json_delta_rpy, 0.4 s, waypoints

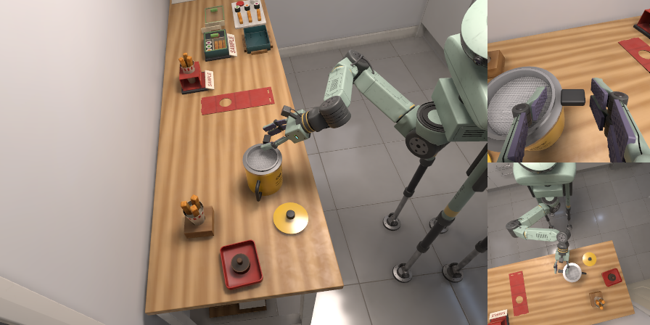R 764 69 152, 80 -13 -58, -16 -99 0, 61. Base. Camera 688 785 976, 14 -59 -79, -99 -8 -12

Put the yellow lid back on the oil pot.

{"arm": {"position": {"x": -8.7, "y": 20.6, "z": 37.3}, "rotation": {"roll": 0.0, "pitch": 0.0, "yaw": 2.4}}, "base": {"forward": -0.2, "left": 0.0, "turn_left": 0.0}}
